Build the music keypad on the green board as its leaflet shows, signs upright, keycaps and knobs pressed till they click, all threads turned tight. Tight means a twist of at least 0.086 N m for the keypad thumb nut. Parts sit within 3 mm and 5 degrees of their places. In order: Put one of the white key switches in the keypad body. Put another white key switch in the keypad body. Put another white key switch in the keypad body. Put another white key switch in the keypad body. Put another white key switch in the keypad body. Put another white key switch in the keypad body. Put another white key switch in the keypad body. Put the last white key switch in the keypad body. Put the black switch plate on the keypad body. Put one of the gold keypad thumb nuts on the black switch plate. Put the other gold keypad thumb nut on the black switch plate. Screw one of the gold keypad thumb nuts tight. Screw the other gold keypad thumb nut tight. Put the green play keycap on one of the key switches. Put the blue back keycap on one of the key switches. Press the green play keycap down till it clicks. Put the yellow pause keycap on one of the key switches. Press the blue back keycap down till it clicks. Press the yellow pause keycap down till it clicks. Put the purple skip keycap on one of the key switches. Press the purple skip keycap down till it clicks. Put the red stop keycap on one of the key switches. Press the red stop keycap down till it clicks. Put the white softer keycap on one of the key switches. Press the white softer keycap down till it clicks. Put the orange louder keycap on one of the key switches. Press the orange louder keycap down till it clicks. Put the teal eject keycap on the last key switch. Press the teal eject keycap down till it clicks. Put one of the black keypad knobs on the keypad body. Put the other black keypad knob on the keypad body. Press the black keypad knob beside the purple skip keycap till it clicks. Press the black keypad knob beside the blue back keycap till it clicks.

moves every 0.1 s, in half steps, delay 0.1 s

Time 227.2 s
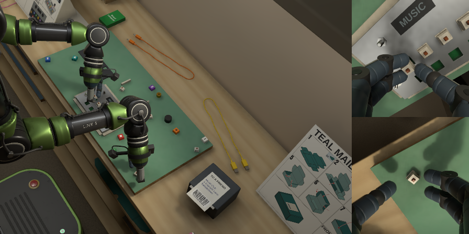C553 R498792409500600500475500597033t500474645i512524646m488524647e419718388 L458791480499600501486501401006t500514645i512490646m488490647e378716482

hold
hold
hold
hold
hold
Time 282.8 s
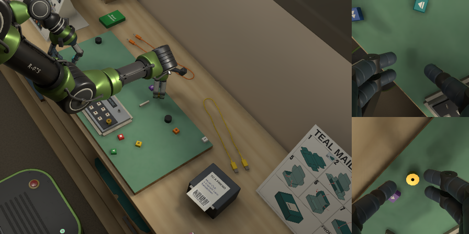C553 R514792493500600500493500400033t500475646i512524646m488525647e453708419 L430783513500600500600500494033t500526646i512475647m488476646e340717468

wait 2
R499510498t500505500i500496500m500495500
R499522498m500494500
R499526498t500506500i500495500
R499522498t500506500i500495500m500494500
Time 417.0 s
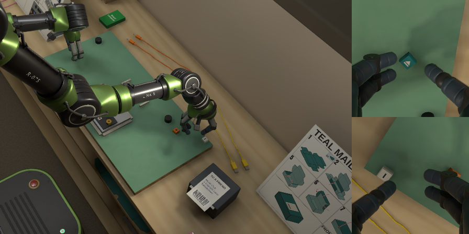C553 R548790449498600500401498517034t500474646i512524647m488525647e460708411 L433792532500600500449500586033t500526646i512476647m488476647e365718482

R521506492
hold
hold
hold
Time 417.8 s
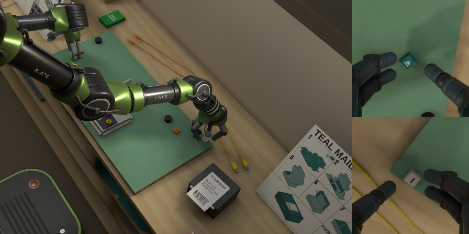C553 R555792446500600500401500516034t500474646i512524647m488525647e466704412 L433792532500600500449500586033t500526646i512476647m488476647e365718482

hold
hold
R498508501t500506500i500495500m500495500
R498518501
R498524501t500506500i500495500m500495500
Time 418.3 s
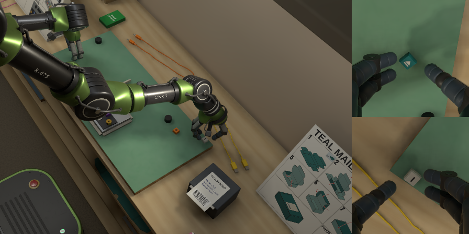C553 R555792447500600500401500516032t500475646i512523647m488524647e466704412 L433792532500600500449500586033t500526646i512476647m488476647e365718482

R497520500t500506500i500495500m500495500
R497512500t500506500i500495500m500495500
Rt500506500i500495500m500495500
Rt500506500i500495500m500495500
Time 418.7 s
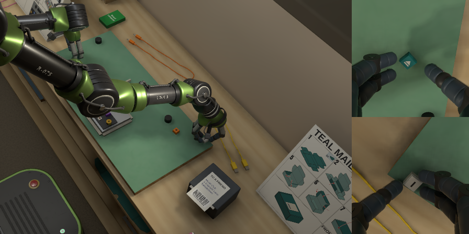C553 R555796447500600500401500516017t500483646i512517647m488517647e468702413 L433792532500600500449500586033t500526646i512476647m488476647e365718482

Rt500501500i500499500m500495500
Rt500500499m500495500
Rt500505498i500496498m500499499
Rt500509497i500494498m500498498
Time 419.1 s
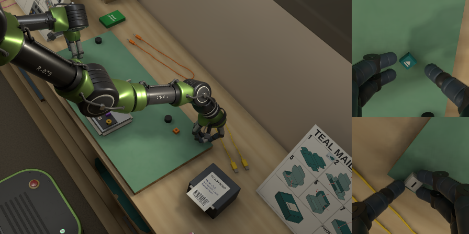C553 R555796447500600500401500516013t500484646i512516647m488513647e469702414 L433792532500600500449500586033t500526646i512476647m488476647e365718482

Rt500507498i500496499m500499499
R497492500i500496499m500498499
R497486500m500497499
R497472500i500495498
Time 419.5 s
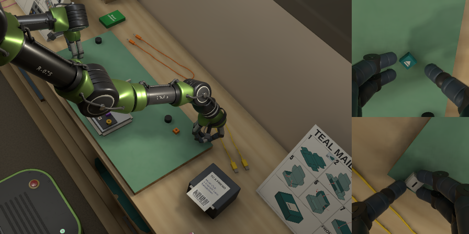C553 R555796447500600500401500516011t500487646i512516647m488514646e468703413 L433792532500600500449500586033t500526646i512476647m488476647e365718482

R497464500500504500500
R493470500500516500500i500494498
R487482500500534500500
R474492505498562501500
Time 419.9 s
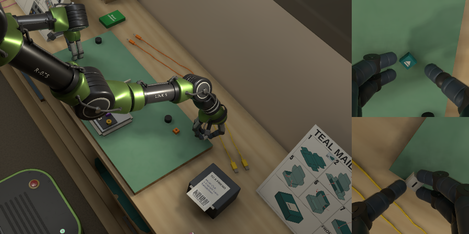C553 R555791447500600501402500521011t500487646i512516647m488514646e466704412 L433792532500600500449500586033t500526646i512476647m488476647e365718482

R462496509500590500500
R450498513500606500500
R442498513497614500500t500506498m500496499
R436496515497616500500
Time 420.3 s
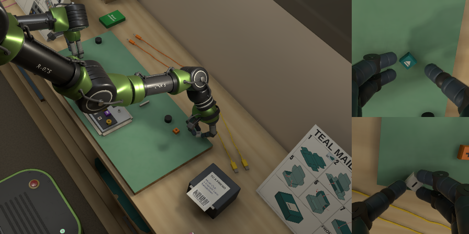C553 R548791449500600501425499566011t500487646i512516647m488513646e466703416 L433792532500600500449500586033t500526646i512476647m488476647e365718482

R432496516498616501500
R428496517498616501500i500493498
R423496517500616503500
R418498517500616503500
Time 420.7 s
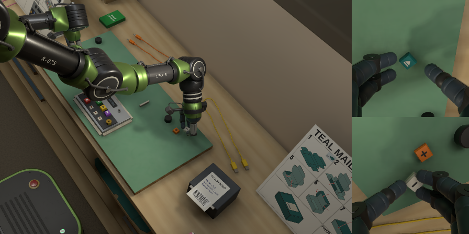C553 R537791452501600501483500599011t500487646i512516647m488513647e470698423 L433792532500600500449500586033t500526646i512476647m488476647e365718482

R418496517501614502500
R424492515510600497500
R430486513517586490500
R433482510524578485500
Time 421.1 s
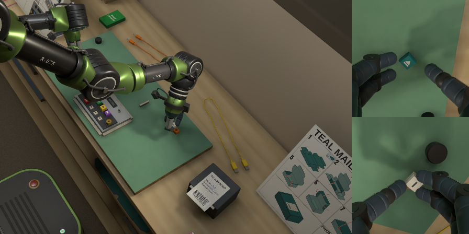C553 R524790455505600503550495586010t500487646i512516647m488513647e464703420 L433792532500600500449500586033t500526646i512476647m488476647e365718482

R427474512530590483500
R418466517535608484500
R410470520527620500500
R407478522516624518500
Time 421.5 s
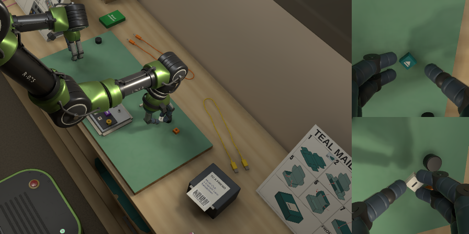C553 R511786458520597512588477542010t500487646i512516647m488513647e447713408 L433792532500600500449500586033t500526646i512476647m488476647e365718482

R406492525499616536500
R406502528491608544500
R406506528490604537500
R402504526497608522500
